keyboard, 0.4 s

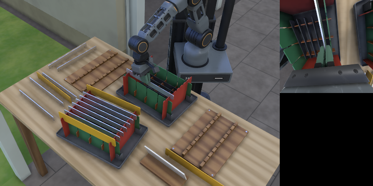R 31 990 1068, 19 97 -16, -65 0 -76, 3. Base. Camera 1952, 0 71 70, 100 0 0

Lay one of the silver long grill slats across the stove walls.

> f11 z12
